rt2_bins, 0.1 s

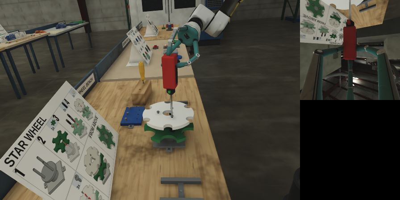R 484 -85 325, 36 87 -33, -73 48 48, 43, tips 0 -29 202, 24 15 198, -22 15 198. Base. Camera 428 548 515, 18 -87 -45, -98 -16 -9

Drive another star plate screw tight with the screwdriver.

0 128 128 127 128 128 128 213 128 128 128 128 128 128 128 128 128 128 128 128
